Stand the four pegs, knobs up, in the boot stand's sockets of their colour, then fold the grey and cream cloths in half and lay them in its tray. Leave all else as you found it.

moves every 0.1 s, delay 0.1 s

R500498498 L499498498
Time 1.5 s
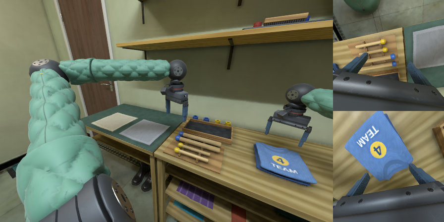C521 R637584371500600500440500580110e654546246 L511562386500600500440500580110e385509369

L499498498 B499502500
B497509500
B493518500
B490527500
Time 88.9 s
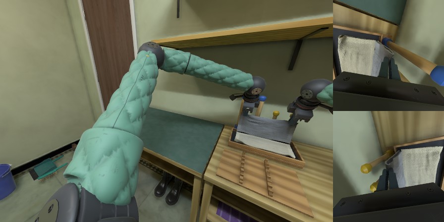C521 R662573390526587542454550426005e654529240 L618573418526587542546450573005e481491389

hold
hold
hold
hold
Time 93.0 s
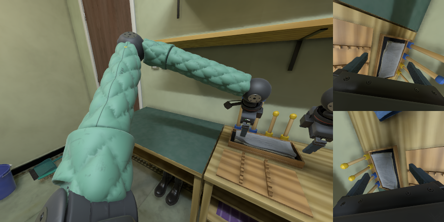C521 R638570352527587542454550426110e664522209 L594570379527587542546450574110e462483385

R498498498
L499499498
hold
hold
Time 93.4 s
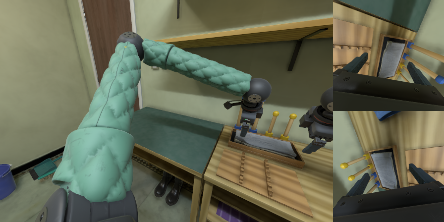C521 R637570352527587542454550426110e664522209 L594570379527587542546450574110e462483386

hold
hold
R499498499
hold
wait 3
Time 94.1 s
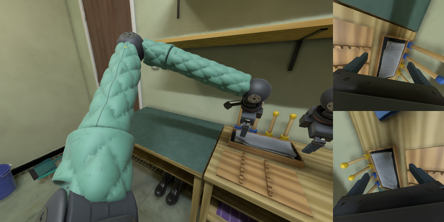C521 R637570352527587542454550426110e664522209 L594570379527587542546450574110e462483386

hold
hold
hold
hold
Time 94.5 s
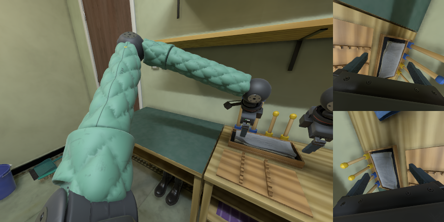C521 R637570352527587542454550426110e664522209 L594570379527587542546450574110e462483386

hold
hold
hold
hold
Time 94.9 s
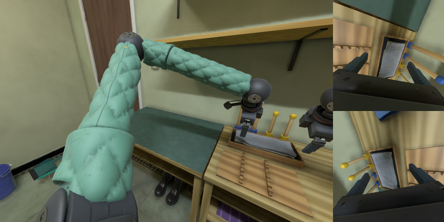C521 R637570352527587542454550426110e664522209 L594570379527587542546450574110e462483386

done
